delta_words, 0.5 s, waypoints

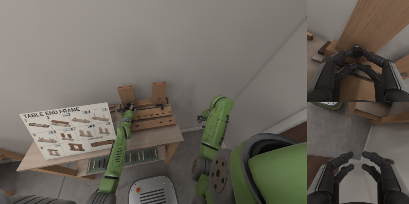R 349 631 357, 7 99 16, -42 -11 90, 20, tips 19 -18 147, 18 18 146, -18 18 147, -18 -18 147. L -178 617 498, -3 22 98, 83 -54 14, 18, tips 18 17 146, 18 -18 146, -18 -5 141, -18 5 141. Base. Camera 1544, 0 75 66, 100 0 0

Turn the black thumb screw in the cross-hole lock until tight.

R right 0 close 1i500500500m500500500r500500500 L left 16 near 2 tipnear 10 tipleft 56 close 15t500478490i500529486m500514493r500486493 B500500500
